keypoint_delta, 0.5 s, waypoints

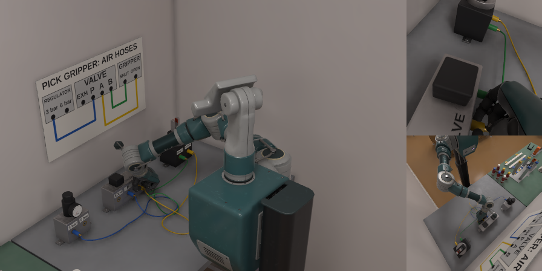R -228 1193 1674, -31 95 8, 70 17 70, 0, tips 12 38 105, 18 60 108, 7 45 63, -10 43 56, -22 42 51. Base. Camera 1224, 0 50 87, 100 0 0

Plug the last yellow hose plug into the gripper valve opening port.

R506501502501500490497500493t508520487i505479486m500500499r500501499l500500500 B501500501
